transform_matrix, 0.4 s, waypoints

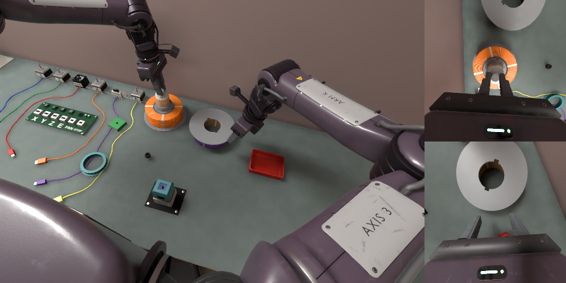R 549 -206 94, 9 22 -97, 92 -40 0, 64. L 622 99 140, -1 -16 -99, -100 0 1, 19. Base. Camera 120 -184 643, 56 8 -83, 25 -96 8
right matrix: 0.390 0.916 0.094 0.549 0.888 -0.401 0.224 -0.206 0.243 -0.004 -0.970 0.094; gripper: 0.064
left matrix: 0.002 -1.000 -0.009 0.622 -0.987 0.000 -0.163 0.099 0.163 0.009 -0.987 0.140; gripper: 0.019
base: 0.000 0.000 0.000

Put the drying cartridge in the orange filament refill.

right matrix: 0.390 0.916 0.094 0.549 0.888 -0.401 0.224 -0.206 0.243 -0.003 -0.970 0.094
left matrix: 0.002 -1.000 -0.007 0.622 -0.987 -0.001 -0.162 0.099 0.162 0.007 -0.987 0.121; gripper: 0.010
